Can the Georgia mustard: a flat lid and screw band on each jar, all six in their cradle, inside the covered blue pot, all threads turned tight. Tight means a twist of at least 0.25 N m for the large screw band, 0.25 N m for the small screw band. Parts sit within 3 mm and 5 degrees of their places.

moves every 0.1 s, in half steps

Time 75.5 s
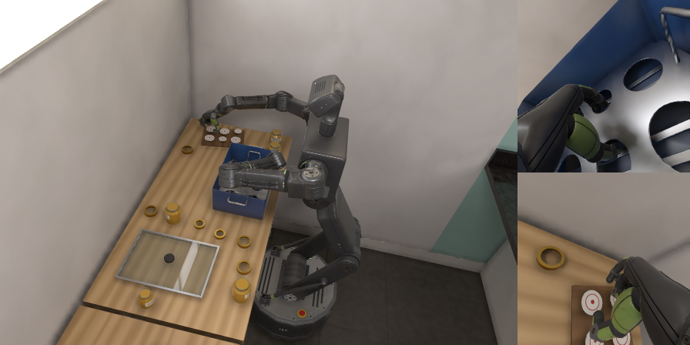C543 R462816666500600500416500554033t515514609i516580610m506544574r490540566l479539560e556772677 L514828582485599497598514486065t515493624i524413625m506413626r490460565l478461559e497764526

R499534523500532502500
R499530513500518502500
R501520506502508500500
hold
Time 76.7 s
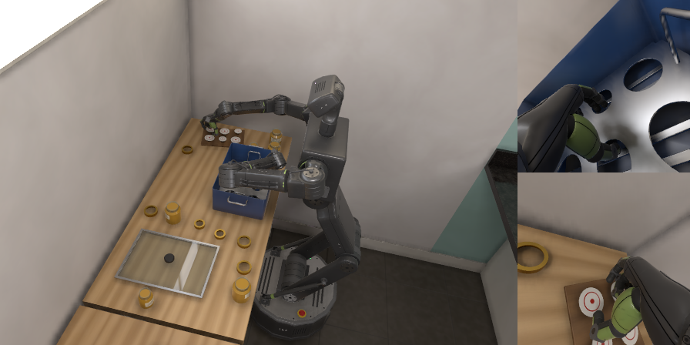C543 R462823670500600501426500567033t515513609i516580610m506544574r490540566l479539560e555775675 L514828582486599497598514486065t515493624i524413625m506413626r490460566l478461560e497764526

hold
R502500498 L502496498
R503510495e500498500 L502480498e496482503
R505524495 L502458500
R505530497 L502432500e492454500
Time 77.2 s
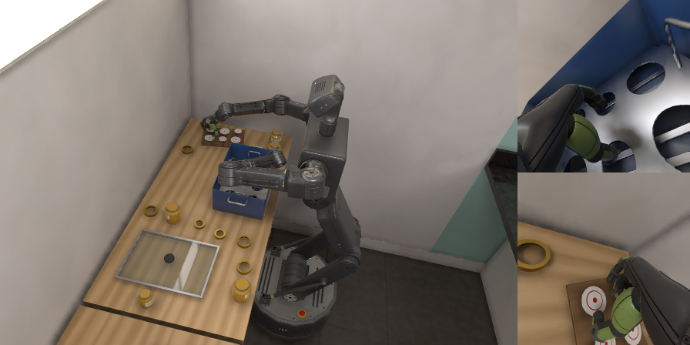C543 R462826670500600501426500567033t515513609i516580610m506544574r490540566l479539560e555775675 L515824582485599497598514486064t515493624i524413625m506413626r490460566l478461560e497761526

R504534497498500500500 L500412498e490420502
R504526497 L500398498e495382507
R504518497 L502394498e503382504
L503402487500502500500e502412481
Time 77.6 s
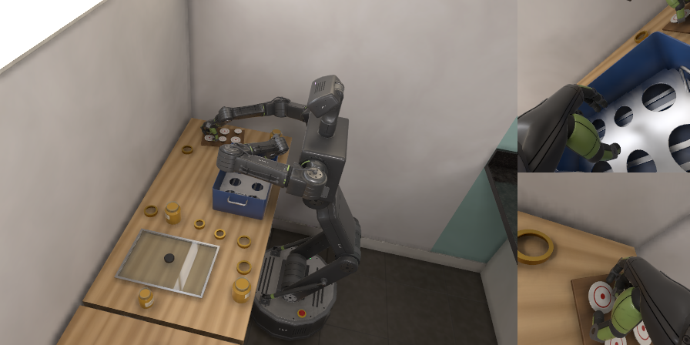C543 R463832670500600499426500567033t515513609i516580610m506544574r490540566l479539560e556778674 L514804582485599497598514486064t515493624i524413625m506413626r490460566l478461560e496740527

R502498498 L502416473
L501442457500504498500
L498464449500506498500
L487484460500508498500
